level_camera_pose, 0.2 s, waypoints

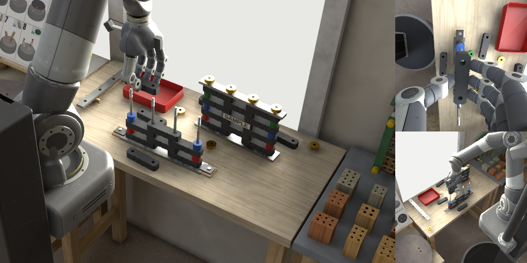R -95 912 1317, 3 100 4, 51 -5 86, 20, tips 0 -22 176, 30 22 178, 0 22 178, -30 21 178. Base. Camera 1975, 4 63 77, 100 -6 0
R476728579503600504551495586020t500500500i500500500m500500500r500500500 B500500500

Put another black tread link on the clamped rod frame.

R476731579502600505550495586005t500512496i500494498m500493498r500494498
